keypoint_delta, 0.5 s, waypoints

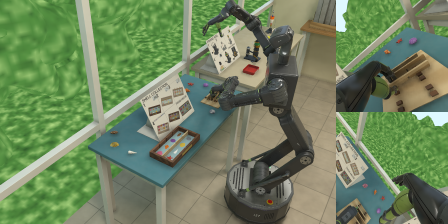R 304 887 2176, 0 100 0, -97 0 24, 96, tips 15 -12 123, 21 106 124, 4 106 125, -13 107 122, -28 104 102. L 356 1356 2130, -11 99 8, 83 14 -55, 13, tips 15 -33 125, 24 -61 125, 6 -61 125, -10 -40 66, -21 -39 60. Base. Camera 1398, 0 57 82, 100 0 0

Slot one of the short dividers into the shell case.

R500500500500500500500500500 L500505499504500496497499501t500499500i500500500m500500500r500500500l500500500 B500500500
